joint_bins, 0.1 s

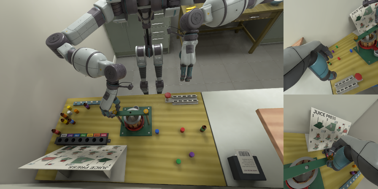R joints 90 43 -89 105 49 -97 104, 708 -199 234, -1 2 -100, 73 -68 -1, 17, tips 24 41 153, 33 79 153, 8 76 155. L joints 114 64 -103 133 62 -74 74, 548 207 350, 1 0 -100, -100 1 -1, 59, tips 21 -18 153, 34 -98 155, 9 -98 155. Torso joints 570. Base. Camera 1045 53 899, -55 -11 -82, -2 99 -13

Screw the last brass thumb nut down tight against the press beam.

136 119 117 115 147 115 165 4 128 128 128 128 128 128 128 128 128 128 128 128 128 128 128 128 127 128 128 128 128 128 128 128 128 128 128 128 128 128
